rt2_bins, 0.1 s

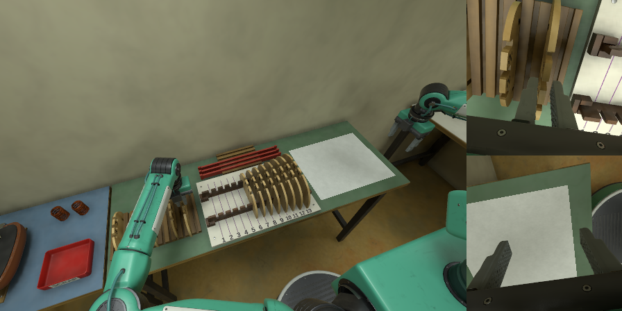R 493 -411 981, 0 0 -100, -100 1 0, 82. L 565 490 913, -1 0 -100, -1 -100 0, 16. Base. Camera 106 392 1646, 63 -17 -76, -31 -95 -5

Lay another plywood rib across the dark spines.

0 128 128 128 128 128 128 65 128 128 124 128 128 128 219 128 128 128
